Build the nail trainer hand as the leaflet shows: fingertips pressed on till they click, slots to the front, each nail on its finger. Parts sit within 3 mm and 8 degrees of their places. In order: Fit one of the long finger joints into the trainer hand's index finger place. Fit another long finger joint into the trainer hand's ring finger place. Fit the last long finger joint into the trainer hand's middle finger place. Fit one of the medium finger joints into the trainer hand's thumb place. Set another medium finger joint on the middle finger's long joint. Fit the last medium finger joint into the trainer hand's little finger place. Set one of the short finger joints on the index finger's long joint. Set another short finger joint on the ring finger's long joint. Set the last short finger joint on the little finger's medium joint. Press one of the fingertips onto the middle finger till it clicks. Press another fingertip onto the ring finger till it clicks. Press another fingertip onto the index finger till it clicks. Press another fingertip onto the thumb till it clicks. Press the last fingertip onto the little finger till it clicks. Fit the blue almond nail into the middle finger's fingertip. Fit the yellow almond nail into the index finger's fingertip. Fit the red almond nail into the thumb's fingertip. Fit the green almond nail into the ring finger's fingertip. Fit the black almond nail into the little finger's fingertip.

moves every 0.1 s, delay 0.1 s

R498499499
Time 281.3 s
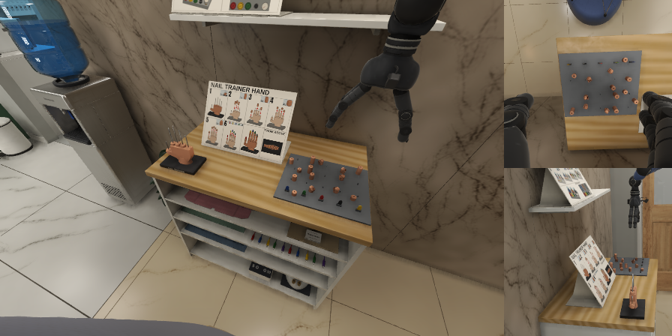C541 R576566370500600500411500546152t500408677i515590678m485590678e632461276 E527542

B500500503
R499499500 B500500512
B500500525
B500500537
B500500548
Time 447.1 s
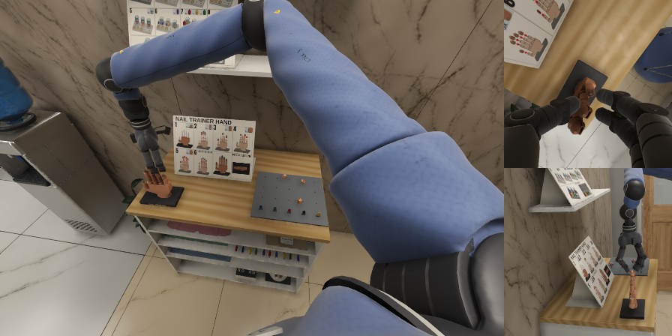C543 R406633397501600495534496406022t500477676i515521678m485522678e509514387 E474543

R553513498502519500500e552510514
R553513498501519500500e551510511
R553512499501520501500e553511509
R553512500501520501500
R553512501501520501500
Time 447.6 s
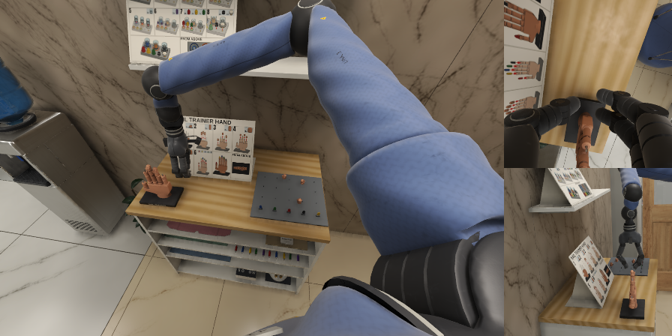C543 R436640397497600500495500400022t500477676i515521678m485522678e544520395 E474543

R554513502501519501500
R554513503501519501500e555514500
R553512503501520501500e553512497
R552512504501520501500e553514495
R552512505501519502500e555515492
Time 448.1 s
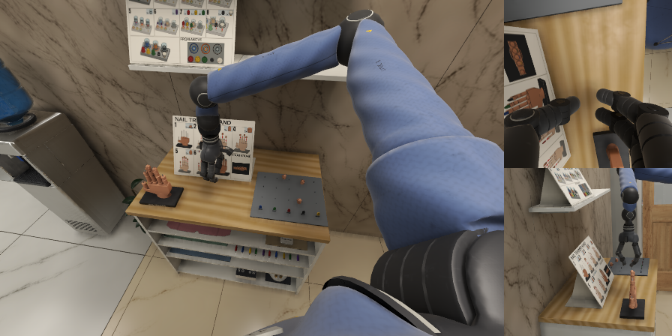C543 R464648399494600504459501409022t500477676i515521678m485522678e573527394 E474543

R552512507501519502500e556514489
R552513508501519502500e555515487
R552513509500519502500e553517485
R551512511500520502500e554515482
R551512513501520503500e552516479
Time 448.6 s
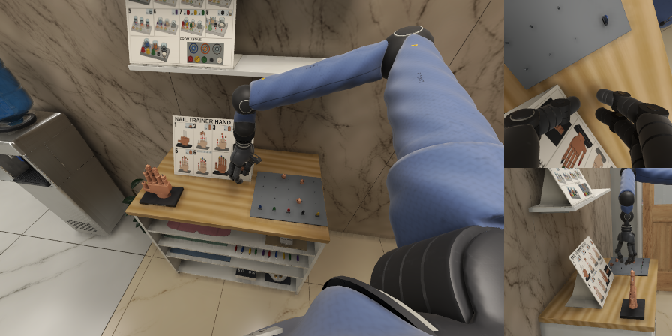C543 R489655404492599507432500426022t500477676i515521678m485522678e597533389 E474543

R550511515501519503500e552516477
R550511517501519503500e548515476
R549513518500519503500e543515476
R548513521500519503500e542515475
R546511523501519503500e537515476
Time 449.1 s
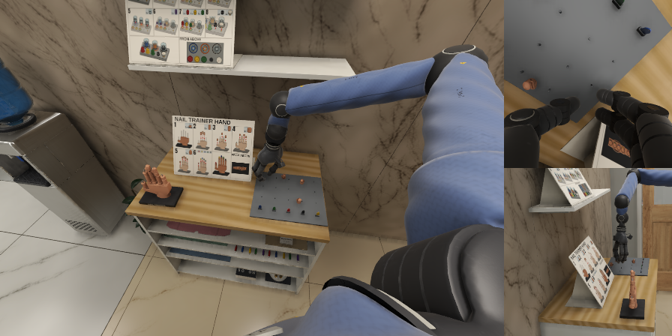C543 R516662413489599510411495456022t500477676i515521678m485522678e623540377 E474543

R542507522501518503500e529511479
R535503521500515503500
R524504517500511502500
R515507511501507501500
R507505505501504500500
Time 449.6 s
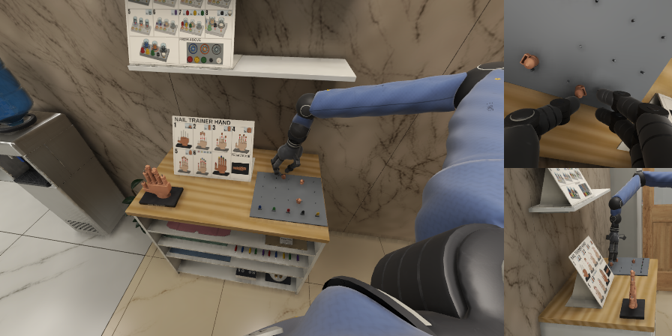C543 R536667426487598513402489484022t500477676i515521678m485522678e637546366 E474543

R502501500
hold
hold
hold
hold
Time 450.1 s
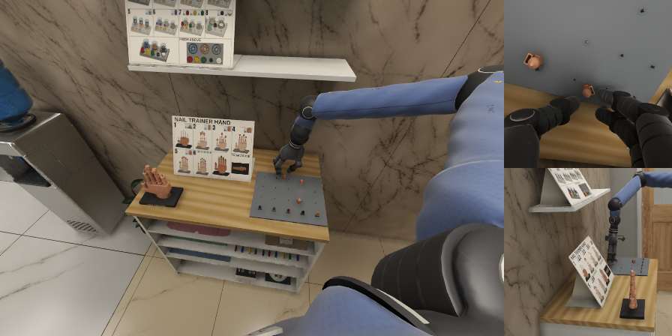C543 R539669427487598515401489487022t500477676i515521678m485522678e638547366 E474543

R499498499
R498498500
hold
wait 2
R499506498500499501500
R499514497
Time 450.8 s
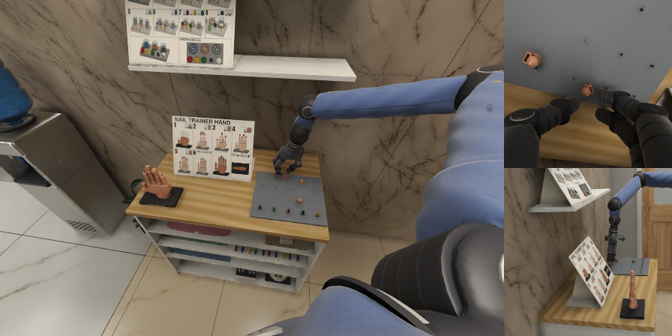C543 R538669427487598515401489487022t500477676i515521678m485522678e638547366 E474543

R500516498
R500513498
R499506499
hold
hold
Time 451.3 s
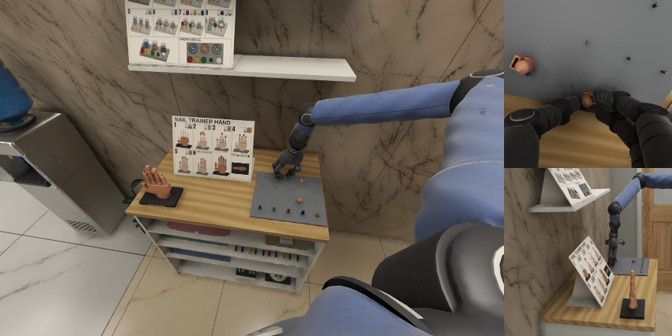C543 R538676427486598514402488486022t500477676i515521678m485522678e637549367 E474543

Rt500503501i500496500m500496500
Rt500504501i500495500m500495500
Rt500504500i500495500m500495500
Rt500505500i500495500m500495500
Rt500505500i500495500m500495500
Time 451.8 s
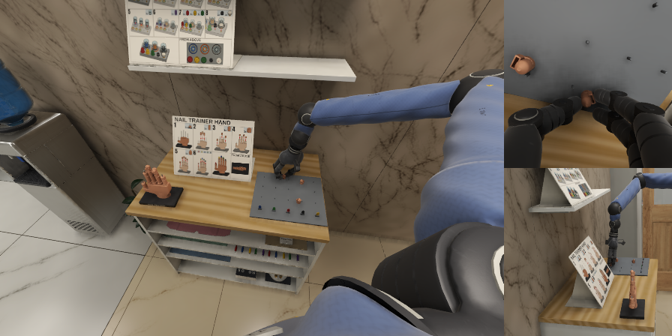C543 R538676427487598514402489486013t500481677i515517678m485517678e637549367 E474543

Rt500500499i500500499m500495500
Rt500499499i500500499m500495500
Rm500495500
Rm500495500
Rt500502499i500498499m500499499
